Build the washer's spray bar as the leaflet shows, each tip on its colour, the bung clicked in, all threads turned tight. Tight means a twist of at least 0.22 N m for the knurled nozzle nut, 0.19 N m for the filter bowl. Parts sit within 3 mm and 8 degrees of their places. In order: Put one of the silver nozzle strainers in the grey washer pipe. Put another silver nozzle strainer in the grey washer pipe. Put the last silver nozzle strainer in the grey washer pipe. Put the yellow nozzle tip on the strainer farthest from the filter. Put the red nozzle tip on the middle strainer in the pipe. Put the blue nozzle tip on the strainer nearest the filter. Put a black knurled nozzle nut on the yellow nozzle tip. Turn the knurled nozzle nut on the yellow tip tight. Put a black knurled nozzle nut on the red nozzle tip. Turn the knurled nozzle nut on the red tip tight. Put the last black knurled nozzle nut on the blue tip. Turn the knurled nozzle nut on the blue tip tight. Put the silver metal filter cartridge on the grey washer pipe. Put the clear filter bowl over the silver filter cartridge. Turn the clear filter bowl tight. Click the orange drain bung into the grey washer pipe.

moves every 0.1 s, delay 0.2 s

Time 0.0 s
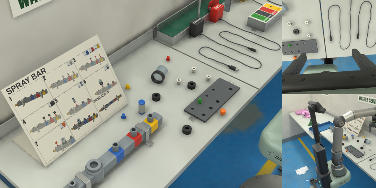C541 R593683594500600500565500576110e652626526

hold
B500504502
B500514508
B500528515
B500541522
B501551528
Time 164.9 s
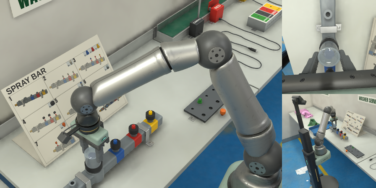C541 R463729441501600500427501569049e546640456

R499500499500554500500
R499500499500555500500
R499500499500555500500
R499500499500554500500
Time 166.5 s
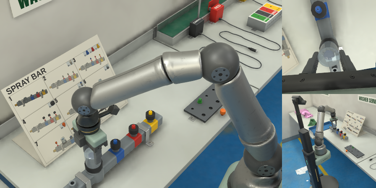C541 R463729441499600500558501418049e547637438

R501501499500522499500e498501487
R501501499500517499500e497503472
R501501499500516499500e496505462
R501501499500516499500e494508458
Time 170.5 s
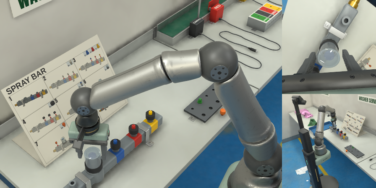C541 R463729440500600500400500499064e546637440

R500500500500446500500
R500500500500446500500
R500500500500446500500
R500500500500456500500
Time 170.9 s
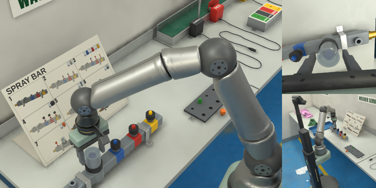C541 R463730441500600500426500433064e546637445

R500500500500471500500
R501500500500480500500
R500500500500482500500
R500501500500482500500e499505518
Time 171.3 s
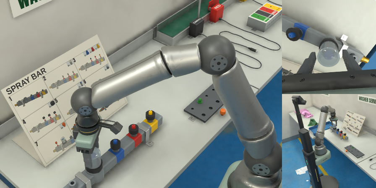C541 R463729440500600501486501401064e547638448

R500501500500482500500e497510536
R500499502500488500500e498509532
hold
hold
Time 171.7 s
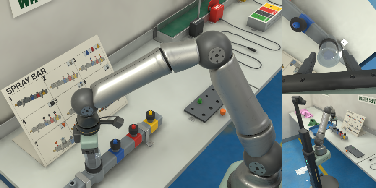C541 R463730440500600501511501401064e546640457

hold
R500500500499500500478
hold
hold
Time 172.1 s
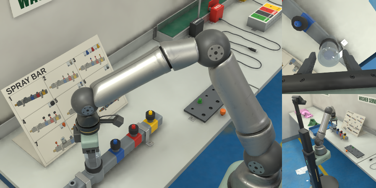C541 R463729441500600501514501401064e546641460

hold
R500500499500501500500
R500500499500517500500
R500500499500539500504
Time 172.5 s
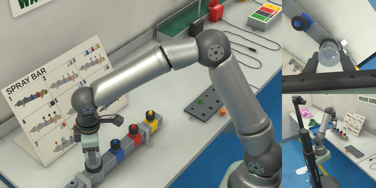C541 R463729441500600500514500401049e546641460

R500500499500550500500
R500500499500553500500
R500500499500554500500
R500500499500554500500
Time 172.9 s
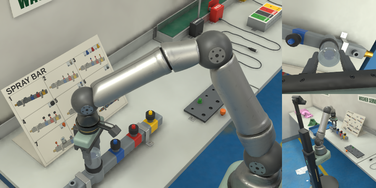C541 R463729441500600500466500406049e546640457

R500500499500554500500
R500500499500554500500
R500500499500554500500
R500500499500554500500
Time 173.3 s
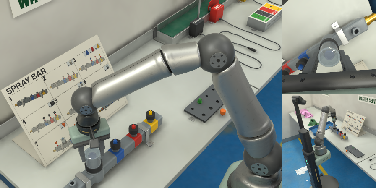C541 R463729441500600500404500472049e547638451

R500500499500554500500
R500500499500554500500
R500500499500554500500
R500500499500553500500
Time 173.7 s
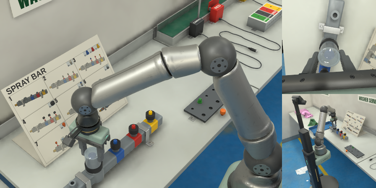C541 R463730441500600500415500553049e547638446

R499500499500553500500
R499500499500554500500
R499500499500554500500
R499500499500554500500
